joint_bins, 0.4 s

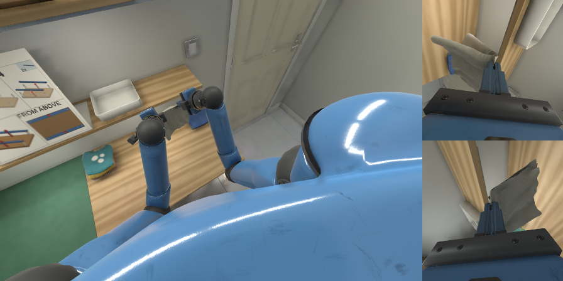R joints -7 15 132 17 -96 -93, 568 -90 383, 70 38 -60, -60 -15 -79, 3. L joints -32 15 133 -24 -98 -64, 537 34 385, 80 -2 -60, 60 15 79, 2. Torso joints 767. Base. Camera 91 -27 856, 45 -20 -87, -41 -91 0

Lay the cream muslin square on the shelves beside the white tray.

128 128 128 128 128 128 0 128 128 128 128 128 128 0 128 128 128 128
